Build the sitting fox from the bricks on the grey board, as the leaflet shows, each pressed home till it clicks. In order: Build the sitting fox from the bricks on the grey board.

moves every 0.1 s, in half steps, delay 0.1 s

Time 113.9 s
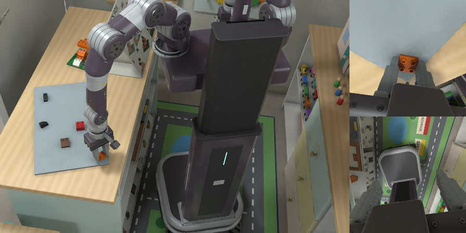C549 R577783618500600501598500518094e585659602 L454821475500600499579500561031e465696488

hold
hold
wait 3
L502474500
L501442504500502500500
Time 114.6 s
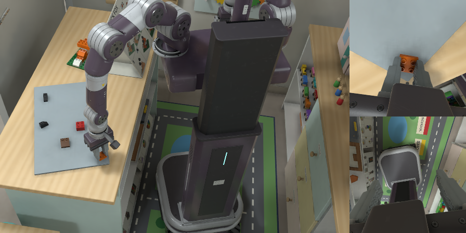C549 R577783618500600501598500518094e585659602 L454820475500600500579500561025e465694488

L496418516502508500500
L491412535502516499500
L480434565500520498500
L471466592500522498500
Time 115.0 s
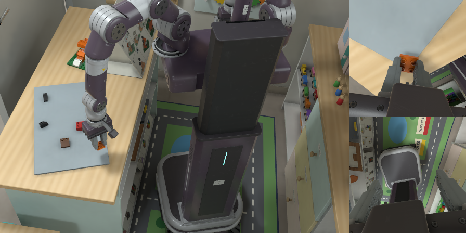C549 R578783618500600501598500518094e585659602 L452803480500600499584501555025e466678497

L465488607502522500500
L464496611502522500500
L464498611502520500500
L466498611502520500500
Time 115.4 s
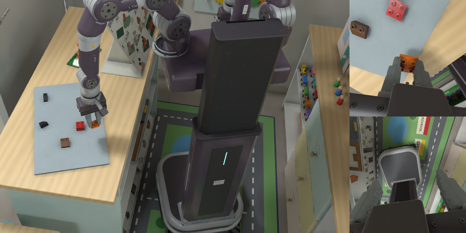C549 R577783618500600501598500518094e585659602 L443800505500600499592500539025e458675513

L468498612502522500500
L468498612502522500500
L468498612502522500500
L470498612504522501500
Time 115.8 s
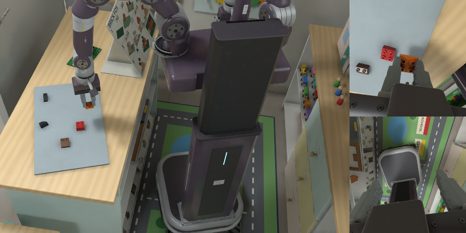C549 R577783618500600501598500518094e585659602 L436799525500600499596500526025e453675531

L472500612504522501500
L474498613502522500500
L476498613502522500500
L477498614502520500500
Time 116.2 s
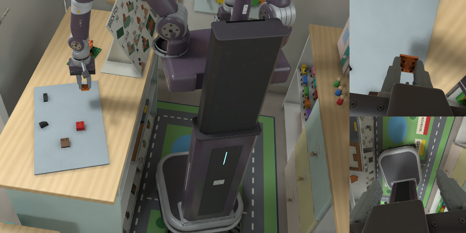C549 R577783618500600501598500518094e585659602 L429799551500600499600500509025e452676549

L482498613502520500500
L484496613502522500500
L486498614504522499500
L488498614504522499500
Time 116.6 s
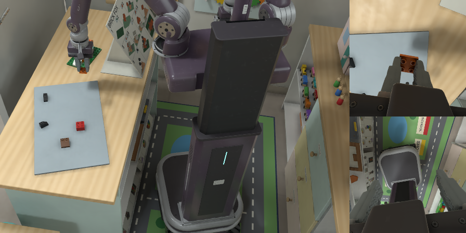C549 R577783618500600500598500518094e585659602 L425798572500600499600500495025e453679564

L488498614502522500500
L488496614502522500500
L488496614502520500500
L488498613502520500500
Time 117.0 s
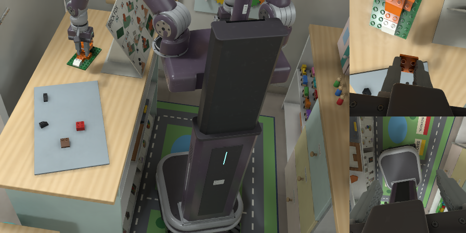C549 R577783618500600500598500518094e585659602 L422798596500600499598500480025e456684578

L490502607502520500500
L491506593502518500500
L494514565502514500500
L498522534504510501500
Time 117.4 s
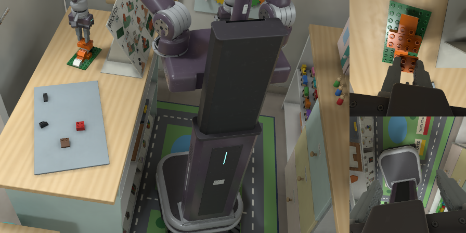C549 R577783618500600500598500518094e585659602 L419798617500600499594499467025e457694587

L501516513
L501506502
hold
hold
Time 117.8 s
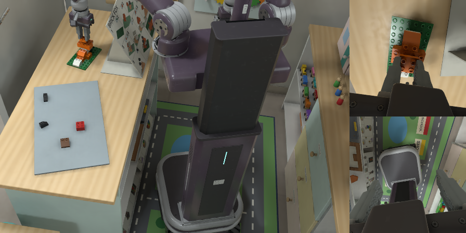C549 R577783618500600500598500518094e585659602 L418801620500600500593500464025e457696588

L502506499498500501500
L502510499496498501500
L502512499
L502512499498500501500
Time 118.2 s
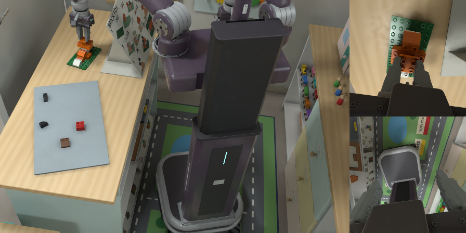C549 R577783618500600500598500518094e585659602 L418802620500600498594500465025e457698589

L502512499
L502512499
hold
hold
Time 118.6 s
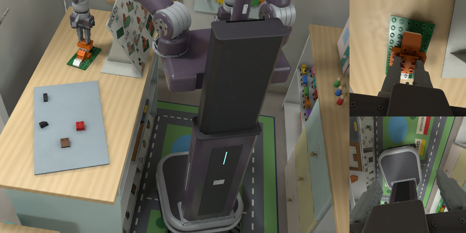C549 R577783618500600500598500518094e585659602 L418805620499600498594500465025e457699589

hold
L502506499
L502514499
L502520499
L500520498
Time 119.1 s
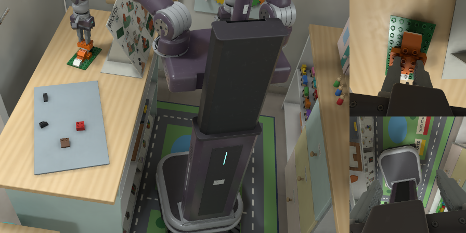C549 R578783618500600501598500518094e585659602 L418806620499600498594500465025e457700589

L500520498
hold
hold
L500504500500500500510
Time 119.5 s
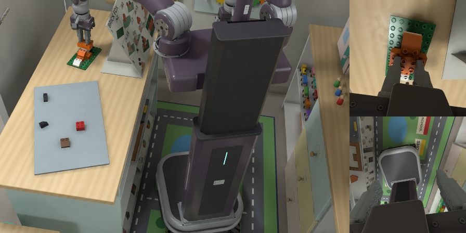C549 R578783618500600501598500518094e585659602 L418806620499600498594500465025e457701589

L500504498500500500509
L500502498
hold
hold
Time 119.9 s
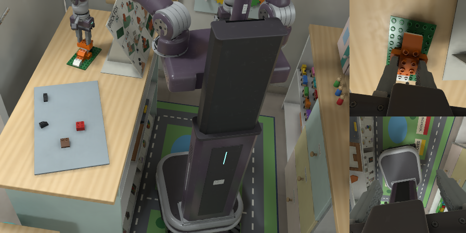C549 R577783618500600500598500518094e585659602 L418806620499600498594500465034e457700589

hold
hold
L501474496502500499500
L499450487504498499500
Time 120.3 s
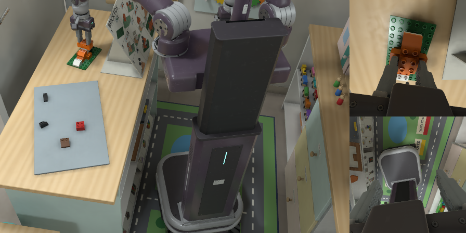C549 R577783618500600500598500518094e585659602 L418802620500600499594500465034e457699588

L484454457504492499500
L470476422500484500503
L460498405500480500500
L459514401500478500500
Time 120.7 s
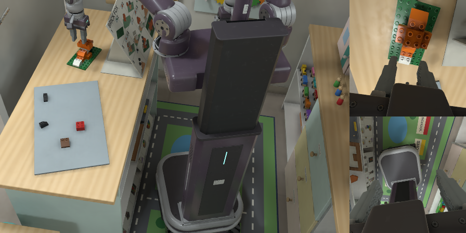C549 R577783618500600500598500518094e585659602 L413798606500600500597500474037e453691580

L457522399500478500500
L459524399498478500500
L459522399498478500500
L459522399498480501500
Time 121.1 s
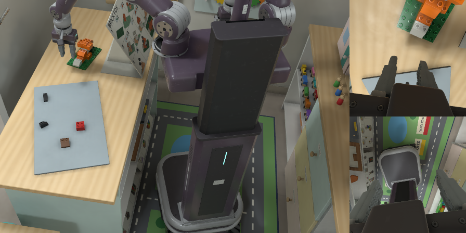C549 R577783618500600500598500518094e585659602 L404803585501600500600500490037e446693568

L459522399500480502500
L459522399500478502500
L459522399498478501500
L459524401498478501500
